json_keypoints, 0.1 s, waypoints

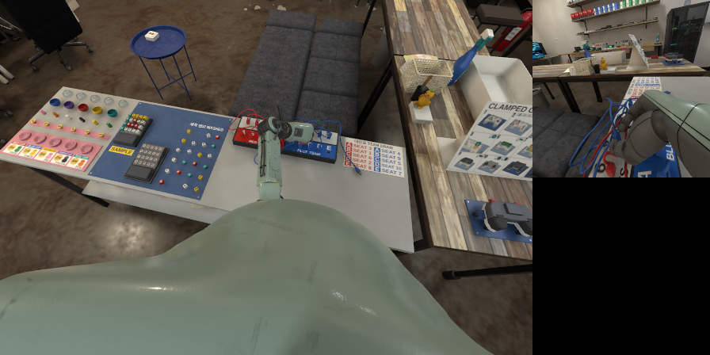R 776 -1 76, 66 0 -75, -1 -100 0, 9, tips 23 37 148, 20 77 150, 8 53 93, -14 48 83. Base. Camera 93 14 847, 45 11 -88, 23 -97 0
{"arm": {"points": [696.4, -0.1, 165.5, 775.9, 14.1, 75.6, 775.8, -15.2, 75.5], "thumb": [22.6, 36.8, 148.3], "index": [20.5, 77.4, 150.4], "middle": [7.6, 53.0, 92.8], "ring": [-13.6, 48.2, 83.2]}, "base": [0.0, 0.0, 0.000]}

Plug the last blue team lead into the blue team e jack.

{"arm": {"points": [696.6, 0.7, 170.7, 776.1, 10.3, 80.7, 775.9, -9.7, 80.7], "thumb": [21.2, 50.1, 145.1], "index": [22.8, 62.4, 145.9], "middle": [7.4, 52.1, 89.3], "ring": [-13.8, 48.1, 79.9]}, "base": [0.0, 0.0, 0.001]}
